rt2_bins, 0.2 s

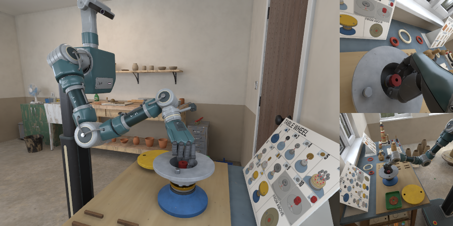R 591 -222 145, -2 0 -100, 70 -71 -1, 25, tips 15 19 124, 15 75 126, 6 43 68, -10 41 59, -21 40 54. Base. Camera 701 -738 400, -29 94 -17, 95 30 1

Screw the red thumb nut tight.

0 128 128 128 129 128 213 189 128 128 128 128 127 128 128 128 129 128 128 129 128 128 128 128 128 128
